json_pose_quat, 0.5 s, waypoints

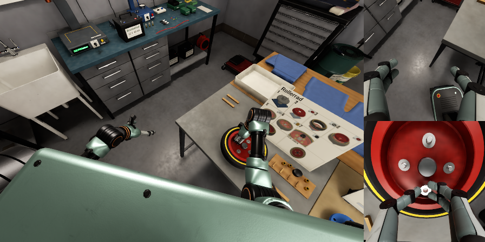R 489 -228 90, 0 0 -100, -87 50 0, 11, tips 0 -15 144, 12 14 146, -12 14 146. L 402 300 151, 60 -11 -79, -18 -98 0, 107, tips 0 63 145, 12 -61 147, -12 -62 147. Base. Camera 118 17 797, 50 12 -86, 23 -97 0
{"right": {"position": [0.489, -0.228, 0.090], "rotation": [0.002, 0.500, -0.866, 0.001], "gripper": 0.011, "thumb": [0.000, -0.015, 0.144], "index": [0.012, 0.014, 0.146], "middle": [-0.012, 0.014, 0.146]}, "left": {"position": [0.402, 0.300, 0.151], "rotation": [0.030, 0.942, -0.083, 0.324], "gripper": 0.107, "thumb": [0.000, 0.063, 0.145], "index": [0.012, -0.061, 0.147], "middle": [-0.012, -0.062, 0.147]}, "base": [0.000, 0.000, 0.000]}

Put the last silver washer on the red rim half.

{"right": {"position": [0.489, -0.229, 0.086], "gripper": 0.000, "thumb": [0.000, -0.003, 0.140], "index": [0.012, 0.005, 0.143], "middle": [-0.012, 0.005, 0.143]}, "left": {"middle": [-0.012, -0.062, 0.146]}}
